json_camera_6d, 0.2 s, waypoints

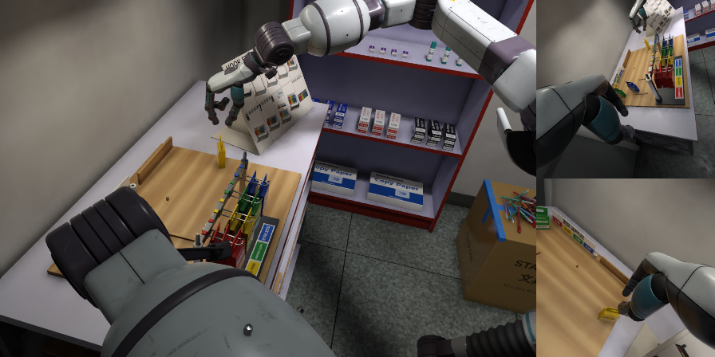R -128 -166 1168, -13 80 59, -99 -12 -6, 4, tips 21 40 153, 24 76 155, 9 54 93. L -175 164 596, -8 79 60, 34 59 -73, 11, tips 21 -36 153, 23 -81 155, 9 -54 93. Base. Camera 756, 8 -79 -60
{"right": {"position": [-0.128, -0.166, 1.168], "rotation": [-0.024, 0.590, -0.807, -0.991, -0.122, -0.059], "gripper": 0.004, "thumb": [0.021, 0.040, 0.153], "index": [0.024, 0.076, 0.155], "middle": [0.009, 0.054, 0.093]}, "left": {"position": [-0.175, 0.164, 0.596], "rotation": [0.936, -0.150, 0.320, 0.344, 0.591, -0.729], "gripper": 0.011, "thumb": [0.021, -0.036, 0.153], "index": [0.023, -0.081, 0.155], "middle": [0.009, -0.054, 0.093]}, "base": [0.000, 0.000, 0.000]}

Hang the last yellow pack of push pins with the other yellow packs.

{"right": {"position": [-0.135, -0.158, 1.210], "rotation": [0.002, 0.593, -0.805, -0.991, -0.106, -0.080], "gripper": 0.005, "thumb": [0.021, 0.040, 0.153], "index": [0.023, 0.076, 0.155], "middle": [0.009, 0.054, 0.093]}, "left": {"position": [-0.175, 0.164, 0.597], "rotation": [0.936, -0.150, 0.319, 0.344, 0.591, -0.730], "gripper": 0.012, "thumb": [0.022, -0.035, 0.153], "index": [0.023, -0.081, 0.155], "middle": [0.009, -0.054, 0.093]}, "base": [0.000, 0.000, 0.000]}
